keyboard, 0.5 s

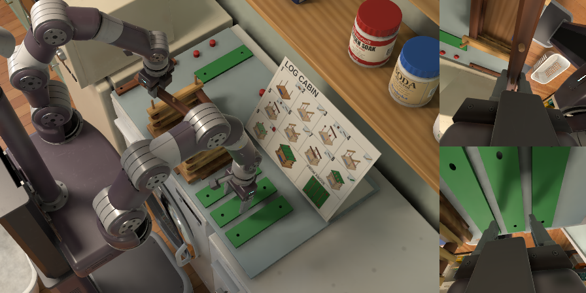R 3 1623 777, -14 99 -10, 57 0 -82, 68. L -222 1398 1025, -11 99 12, -66 1 -76, 25. Base. Camera 1694, -2 86 51, 100 3 0

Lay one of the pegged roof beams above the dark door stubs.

L> d6 f65 s13 e12 j1 x25
